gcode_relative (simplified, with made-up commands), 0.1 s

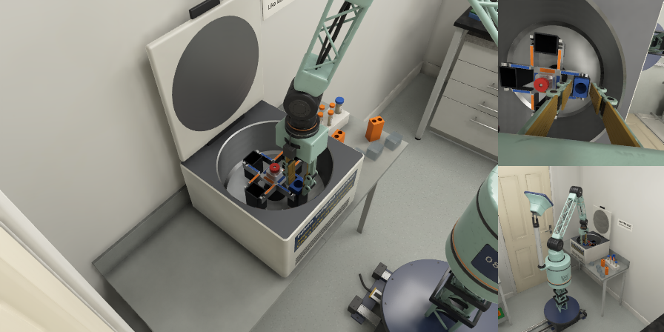R 276 -569 219, 0 0 -100, 1 100 0, 49. Base. Camera 875 -159 1167, -45 -46 -77, -66 74 -6

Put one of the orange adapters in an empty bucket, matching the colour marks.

G91 G1 X-5.1 Y-0.1 Z13.1
